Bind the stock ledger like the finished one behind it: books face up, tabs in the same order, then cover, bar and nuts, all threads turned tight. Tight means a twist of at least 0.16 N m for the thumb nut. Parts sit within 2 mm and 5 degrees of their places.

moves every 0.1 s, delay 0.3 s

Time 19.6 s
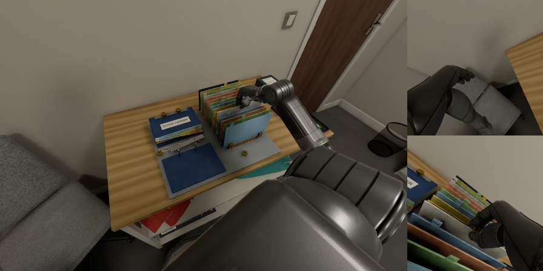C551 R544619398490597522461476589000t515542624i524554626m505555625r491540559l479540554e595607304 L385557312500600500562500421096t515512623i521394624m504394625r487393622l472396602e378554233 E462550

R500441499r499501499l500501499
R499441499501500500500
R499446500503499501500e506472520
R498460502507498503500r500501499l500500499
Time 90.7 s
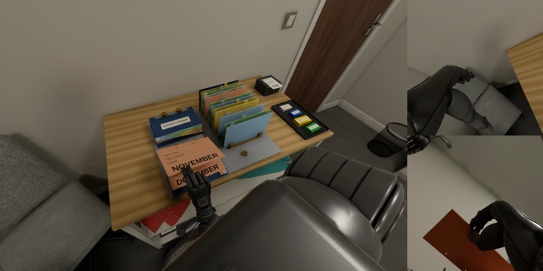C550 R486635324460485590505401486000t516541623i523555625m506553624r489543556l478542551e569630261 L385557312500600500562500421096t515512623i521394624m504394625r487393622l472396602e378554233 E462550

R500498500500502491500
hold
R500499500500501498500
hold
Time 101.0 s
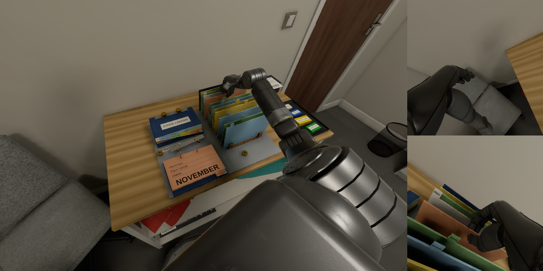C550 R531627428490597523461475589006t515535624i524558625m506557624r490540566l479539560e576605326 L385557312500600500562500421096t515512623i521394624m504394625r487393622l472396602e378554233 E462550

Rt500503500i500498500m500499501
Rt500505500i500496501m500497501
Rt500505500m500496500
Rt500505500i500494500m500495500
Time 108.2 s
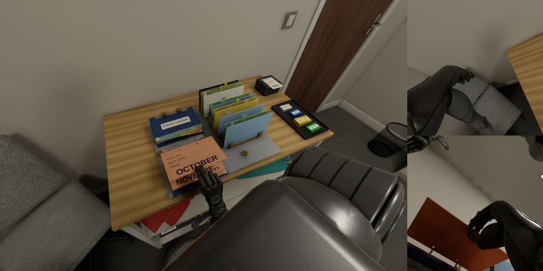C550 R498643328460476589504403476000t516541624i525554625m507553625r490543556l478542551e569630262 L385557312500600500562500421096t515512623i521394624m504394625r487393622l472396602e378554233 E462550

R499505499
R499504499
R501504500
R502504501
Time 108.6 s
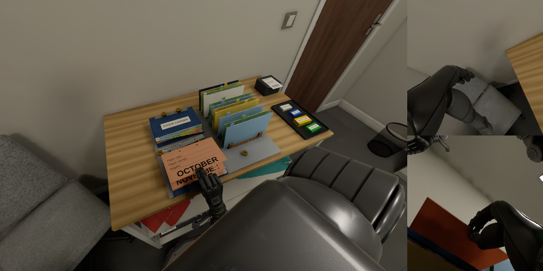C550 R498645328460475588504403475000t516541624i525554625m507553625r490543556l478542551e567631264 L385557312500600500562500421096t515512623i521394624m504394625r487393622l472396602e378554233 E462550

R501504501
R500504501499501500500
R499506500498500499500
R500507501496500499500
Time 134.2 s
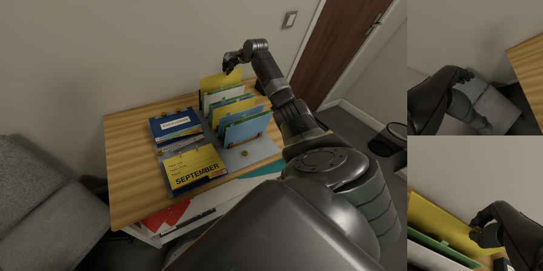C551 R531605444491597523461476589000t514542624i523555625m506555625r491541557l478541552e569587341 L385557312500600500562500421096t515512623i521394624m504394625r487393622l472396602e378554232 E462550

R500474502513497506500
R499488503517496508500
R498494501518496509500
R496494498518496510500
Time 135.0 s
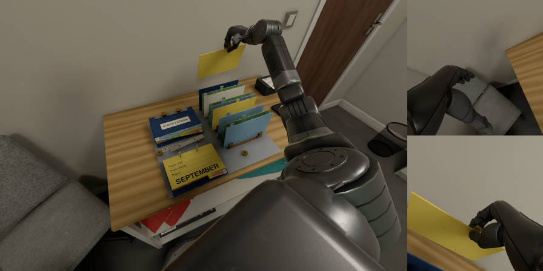C551 R529580446474584548461445574000t514542624i523555625m506555625r490542556l478542551e574589338 L385556312500600500562500421096t515512623i521394624m504394625r487393622l472396602e378554232 E462550

R487500478518499510500
R485501472518499510500
R482504466518500510500
R479506460518501510500
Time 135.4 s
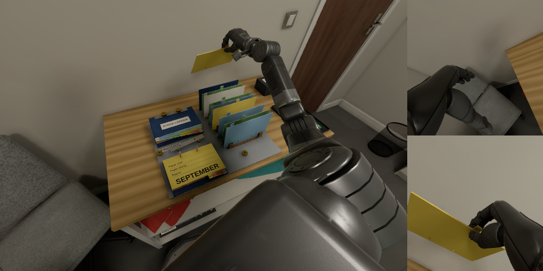C551 R525579442463565566469424557000t514542624i523555625m506555625r490542556l478542551e575601329 L385557312500600500562500421096t515512623i521394624m504394625r487393622l472396602e378554232 E462550

R477508453518501510500
R476510448517501510500
R477512446515502509500
R477514444514502507500
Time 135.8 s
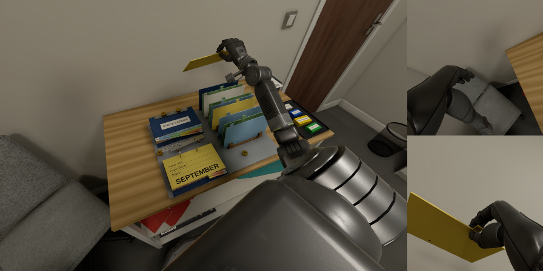C551 R518580429456542580480409537000t514542624i523555625m506555625r490542556l478542551e572616315 L385557312500600500562500421096t515512623i521394624m504394625r487393622l472396602e378554233 E462550

R478516444513502506500
R479518444511501505500
R480520444509501505500e504509458
R482521445508501504500e506505460
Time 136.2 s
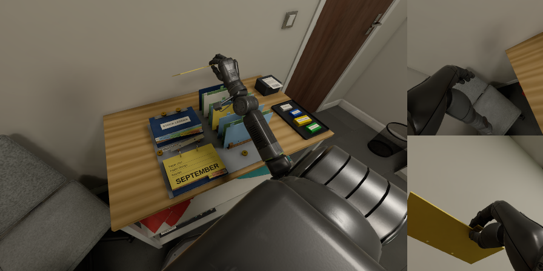C551 R510584411455522587490402520000t514542624i523555625m506555625r490542556l478542551e569625301 L385557312500600500562500421096t515512623i521394624m504394625r487393622l472396602e378554233 E462550

R483523445508501503500
R485525446507500503500
R487527446506500503500
R489528448505500502500
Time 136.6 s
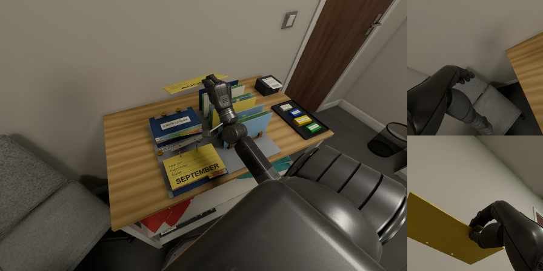C550 R503593387457506590498400506000t514542624i523555625m506555625r490542556l478542551e570630280 L385557312500600500562500421096t515512623i521394624m504394625r487393622l472396602e378554233 E462550

R491531449504500502500
R493534449504500501500
R496536450503500501500e509494475
R499538452503500501500e514492485
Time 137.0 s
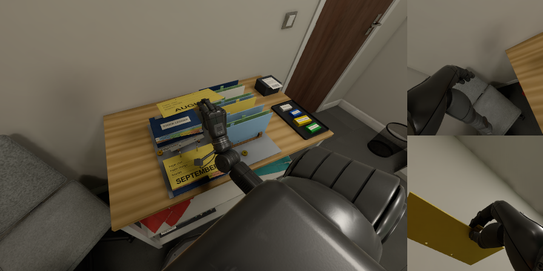C550 R499603366459497591501400498000t514542624i523555625m506555626r490542556l478542551e572629266 L385557312500600500562500421096t515512623i521394624m504394625r487393622l472396602e378554233 E462550

R503541455e513492489
R506541460502500500500e508493489
R509541464t502518492m500489495r500501500
R509535470501499500500
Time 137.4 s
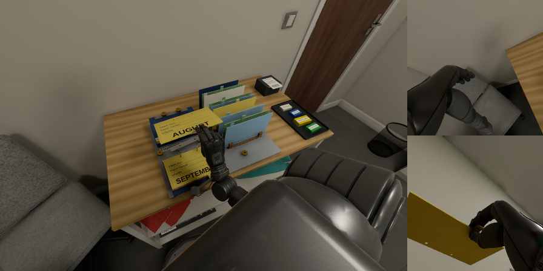C550 R498614349460493591503400494000t514542624i523555625m506555626r490542556l478542551e575627258 L385557312500600500562500421096t515512623i521394624m504394625r487393622l472396602e378554233 E462550

R508529478
R505519487
R502509495
R500503499
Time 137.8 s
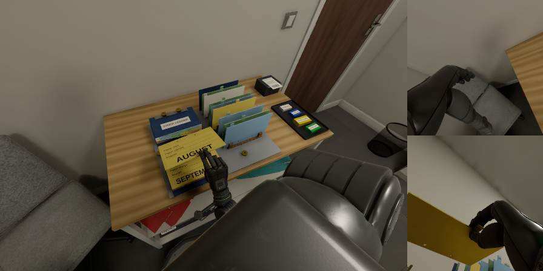C550 R502629335460491591504400492000t514542624i523555625m506556626r490543556l478542551e577625254 L385557312500600500562500421096t515512623i521394624m504394625r487393622l472396602e378555233 E462550

hold
hold
hold
hold
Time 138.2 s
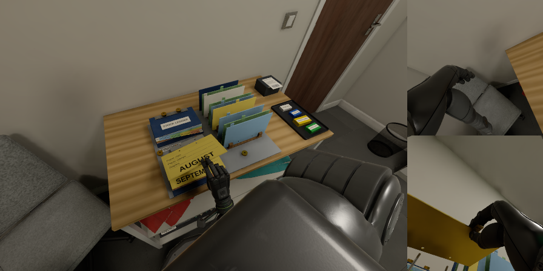C550 R503635331460491591504400492000t514543624i523555625m507556626r490543556l478542551e577625253 L385557312500600500562500421096t515512623i521394624m504394625r487393622l472396602e378555233 E462550

R500499501
R501500502t503518493m499487493
hold
hold
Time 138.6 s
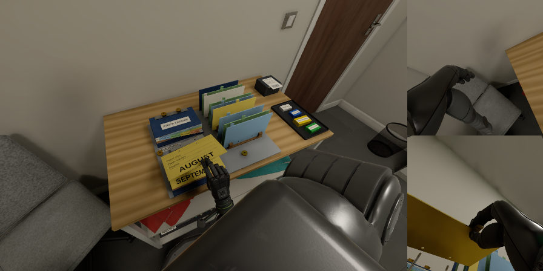C550 R503635331460491591504400492000t514543624i523555625m507556626r490543556l478542551e577625253 L385557312500600500562500421096t515512623i521394624m504394625r487393622l472396602e378555233 E462550

hold
R499500500500501504500e496503503
R499501500500502507500e493505505
R499502501500503508500
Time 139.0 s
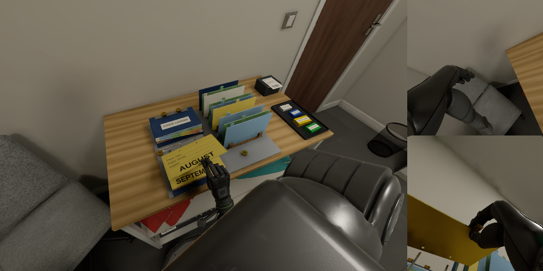C550 R503635332460491591504400492000t514542624i523554625m508556626r490543556l478542551e577625253 L385557312500600500562500421096t515512623i521394624m504394625r487393622l472396602e378555233 E462550

R500502501500503507500e492505506
R500501500500502505500
Ri499491496
R500499500
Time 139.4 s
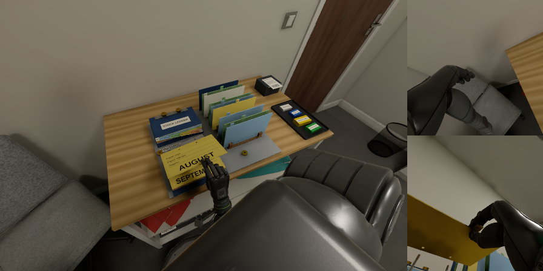C550 R503635332462488592510401492000t514542624i523554625m508556626r490543556l478542551e575626254 L385557312500600500562500421096t515512623i521394624m504394625r487393622l472396602e378554233 E462550

hold
hold
R500504500502500502500e498503507
R501509500504500503500e495505514
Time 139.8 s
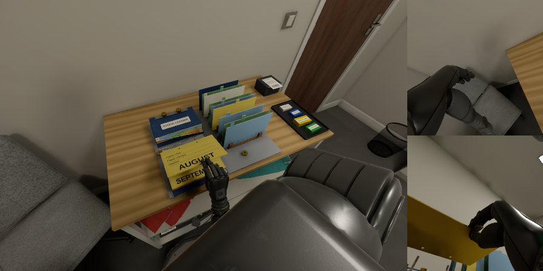C550 R503635332465487593515401491000t514542624i524554625m508556626r490543556l478542551e573627256 L385557312500600500562500421096t515512623i521394624m504394625r487393622l472396602e378554233 E462550

R501514500506500504500e491507519
R501514499507500504500e488507518
R501514499507500504500t504518492i498492497
R501513499507499503500
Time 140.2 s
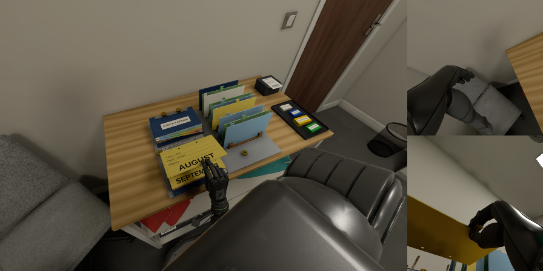C550 R503638332465483592517402488000t514542624i524554625m508556626r490543556l478542551e572629260 L385557312500600500562500421096t515512623i521394624m504394625r487393622l472396602e378554234 E462550

R500511500
R500508500502500501500
R500507500t503518493m498486492
R501506499
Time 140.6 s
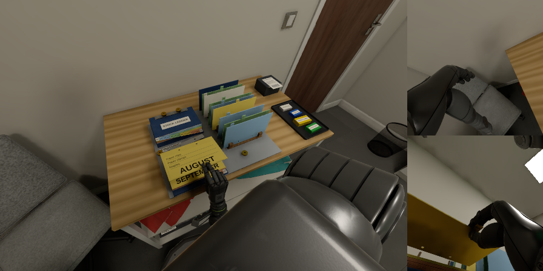C550 R504642331466473590521404480000t515542624i524555625m508556626r490543556l478542551e567631264 L385557312500600500562500421096t515512623i521394624m504394625r487393622l472396602e378554233 E462550

R500505499
R500504499
R500504500
R502504501
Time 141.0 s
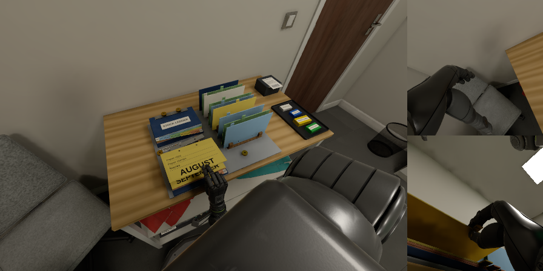C550 R504646331466472590522405478000t516542624i525555625m509555626r490543556l478542551e564632266 L385557312500600500562500421096t515512623i521394624m504394625r487393622l472396602e378554233 E462550

R502504501
R500504500
R499504500498500499500
R499504500495500498500
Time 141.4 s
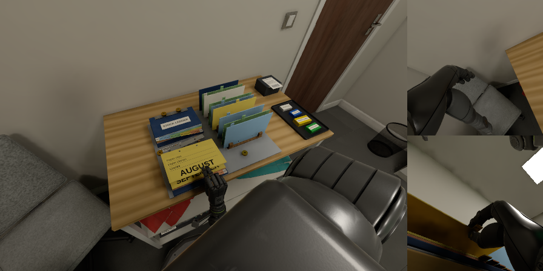C550 R504647331466472590522405478000t516542624i525554625m510555626r490543556l478542551e563632266 L385557312500600500562500421096t515512623i521394624m504394625r487393622l472396602e378554233 E462550

R500504500493500497500
R500504501493500497500
R501503501492500497500t504519492m495486492
R501502501491500496500
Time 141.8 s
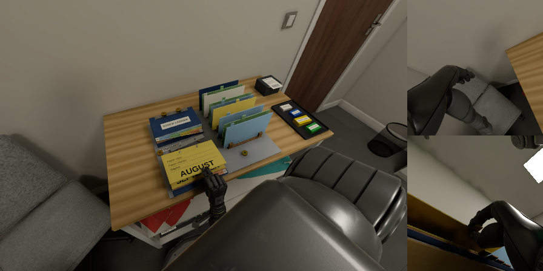C550 R504649331465475590521404481000t516542624i525554625m510555626r490543556l478542551e563632266 L385557312500600500562500421096t515512623i521394624m504394625r487393622l472396602e378554233 E462550

R501501500489500495500e519493492
R500501499487500494500m503490495
R500501499486500494500
R500501499488500495500
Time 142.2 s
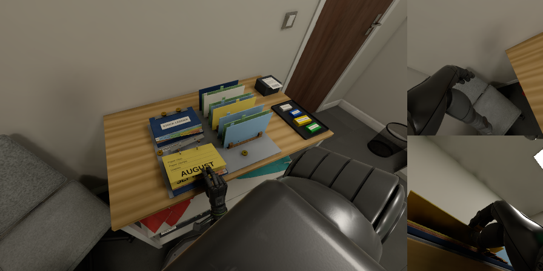C550 R504652331464489593515401494000t515542624i524554625m502555625r490543556l478542551e568630261 L385557312500600500562500421096t515512623i521394624m504394625r487393622l472396602e378554233 E462550

R500500500493500497500t502519492m500489494
hold
hold
hold
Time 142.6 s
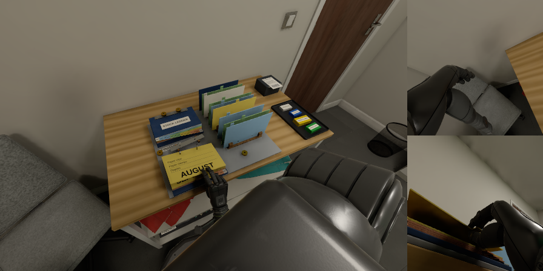C550 R504653331464507593508401511000t517542624i524554625m506555625r490543556l478542551e574627257 L385556312500600500562500421096t515512623i521394624m504394625r487393622l472396602e378554234 E462550

R500499500t501510497i499496499m500494497
R500498500t501500500i500500501m501500500
Rt500499500i500501500m500501500
Rt500499500i500502500m500501500
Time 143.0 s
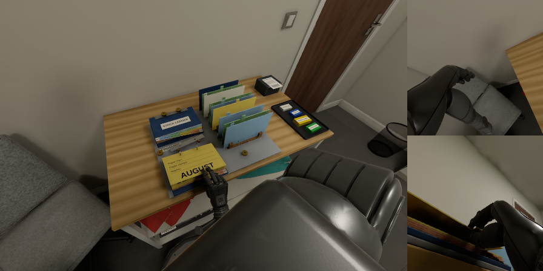C550 R504653331464508593507401512000t516542624i524554625m505555625r490543556l478542551e575627257 L385557312500600500562500421096t515512623i521394624m504394625r487393622l472396602e378554233 E462550

R501499499t500499499i500503499m499502499
R502498497t500499499
R504498493t500499499
R505499490
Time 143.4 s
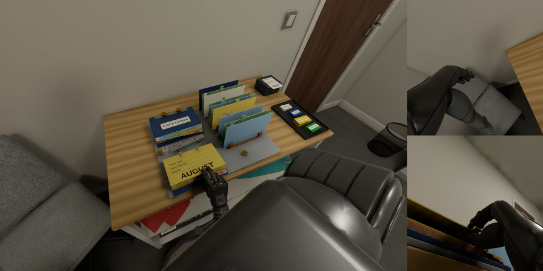C550 R504652331464508593507401512002t516539625i524556625m506557626r490543556l478542551e575627257 L385556312500600500562500421096t515512623i521394624m504394625r487393622l472396602e378554233 E462550

R505499487
R506499486
R507499485
R507497486
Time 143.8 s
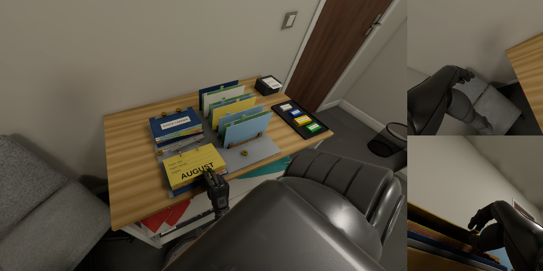C550 R505652329464508593507401512006t516537624i525558625m505558625r490543556l478542551e576626255 L385557312500600500562500421096t515512623i521394624m504394625r487393622l472396602e378554233 E462550

R506490487
R503482492t500499500m501500500r500499502l500499502e513491495
R498476506r500497504l500499503
R492473522499499499500t499499501r500498506l501498506
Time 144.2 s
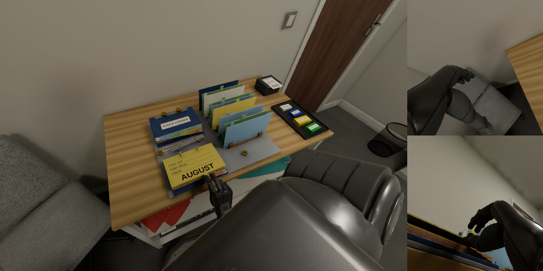C550 R508651322464508593507401512006t516537624i525558625m505558625r490543556l478542551e579623251 L385556312500600500562500421096t515512623i521394624m504394625r487393622l472396602e378554234 E462550

R488469535499498499500i499501501r500499503l500499504
R486465541499497498500r500500502l500500503
R487463546499497498500r500500502l500500502
R489463548498497498500r500499503
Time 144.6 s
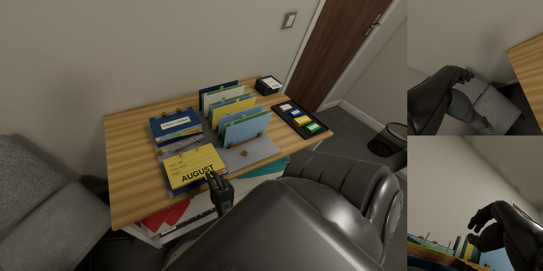C550 R506642326464509593507401513007t515536624i525558625m506558625r490540561l478540556e583622253 L385557312500600500562500421096t515512623i521394624m504394625r487393622l472396602e378554234 E462550

R491464549498497498500t500499500r500500502
R493465550498497497500r500500502l501500501e501503528
R496466552498496497500
R499468554497496496500
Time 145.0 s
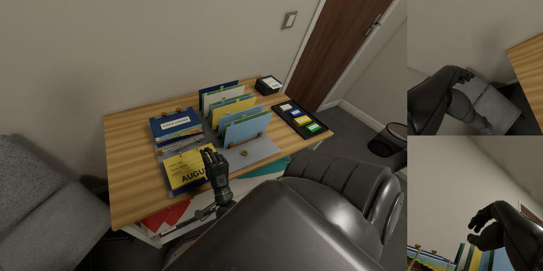C550 R501628344460512591503401515007t515536625i524559626m506558625r490540564l478540558e584623261 L385557312500600500562500421096t515512623i521394624m504394625r487393622l472396602e378554233 E462550

R503469556496496496500l500499501
R506471556496495495500
R510474556496495494500
R514477557495495494500
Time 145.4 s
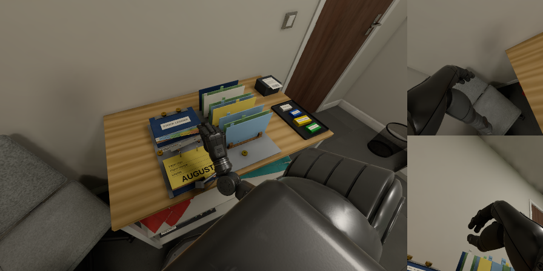C550 R500616364456517588498402518008t515535625i524559626m506558625r490540565l479540559e584624273 L385557312500600500562500421096t515512623i521394624m504394625r487393622l472396602e378554233 E462550

R518481558494495493500e508487541
R522484557492495491500e512482542
R528489556490495489500e512480538
R532491553489495488500e503487530
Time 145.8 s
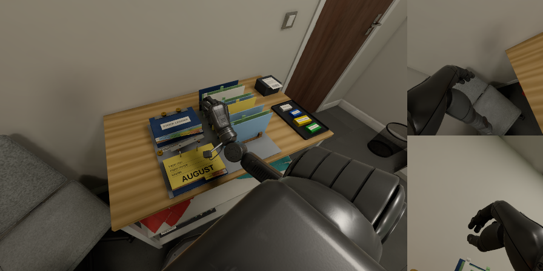C550 R503606386451526583489403524008t515535625i524559626m506558625r490540566l478539560e585621288 L385557312500600500562500421096t515512623i521394624m504394625r487393622l472396602e378554233 E462550

R535496545488496487500e489499520
R536501536487498487500
R534507527485501487500
R532508520484502487500
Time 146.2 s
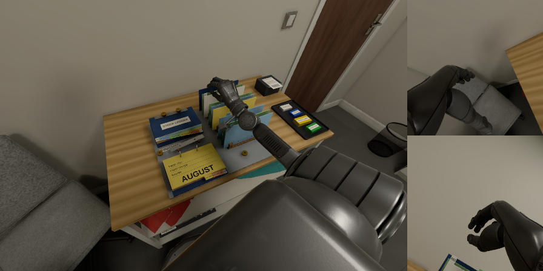C551 R512603405450541576475409533008t515535625i524559626m506558625r490540566l478539560e588615299 L385557312500600500562500421096t515512623i521394624m504394625r487393622l472396602e378554233 E462550

R528509511483503487500
R526509504483505488500
R522509498482506489500
R519509495482507490500
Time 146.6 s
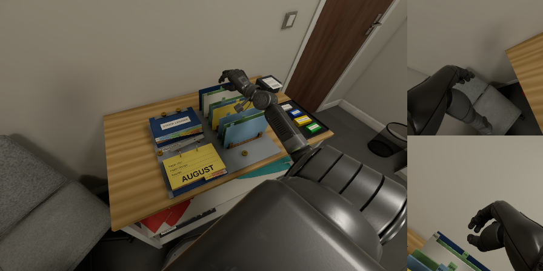C551 R527606417460566564458425551008t515535625i524559626m506558625r490540566l478539560e588611307 L385557312500600500562500421096t515512623i521394624m504394625r487393622l472396602e378554233 E462550

R515509491482507491500
R514509489482508492500
R511508488483508493500
R509507487484508494500
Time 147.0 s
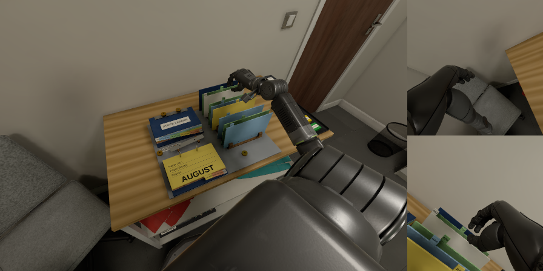C551 R536611416475584548454447571008t515535625i524559626m506558625r490540566l478539560e590608310 L385557312500600500562500421096t515512623i521394624m504394625r487393622l472396602e378554233 E462550

R506506488487506496500
R504504490490505497500
R502502493494503498500
hold
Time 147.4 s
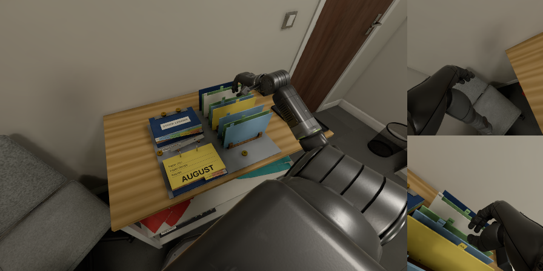C551 R541615412486594531458466584008t515535625i524559626m506558625r490540566l478539560e591605312 L385557312500600500562500421096t515512623i521394624m504394625r487393622l472396602e378554233 E462550

hold
hold
hold
hold
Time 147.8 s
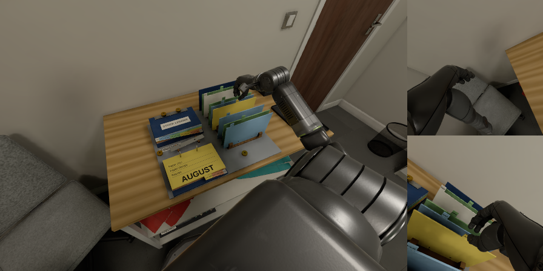C551 R542617409490597522461476589008t515535625i524559626m506558625r490540566l478539560e592603313 L385557312500600500562500421096t515512623i521394624m504394625r487393622l472396602e378554233 E462550

R499497498
hold
hold
R500499498
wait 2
R500507498
R500516498
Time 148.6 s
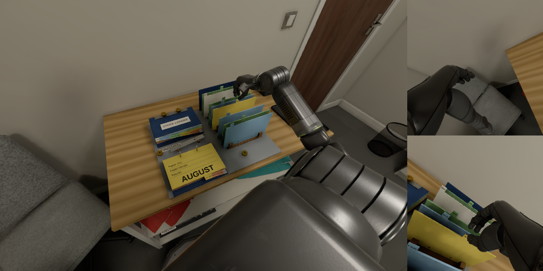C551 R542616409490597522461476589008t515535625i524559626m506558625r490540566l478539560e592603313 L385557312500600500562500421096t515512623i521394624m504394625r487393622l472396602e378554233 E462550

R500520498
R500516498
R500513498
R499510498
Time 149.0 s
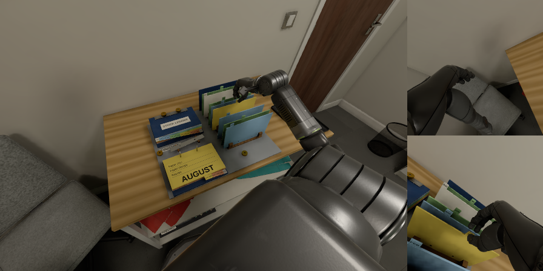C551 R542621408490597522461476589008t515535625i524559626m506558625r490540566l478539560e592605312 L385557312500600500562500421096t515512623i521394624m504394625r487393622l472396602e378554233 E462550

R499508499
R500507499
R500504499
hold
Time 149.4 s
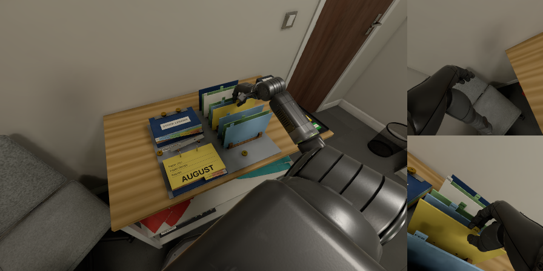C551 R542626408490597522461475589008t515535625i524559626m506558625r490540566l478539560e591607310 L385557312500600500562500421096t515512623i521394624m504394625r487393622l472396602e378554233 E462550

hold
Rt500506500i500494500m500496501
hold
Rt500506500i500493499m500495500
Rt500502499i500497499
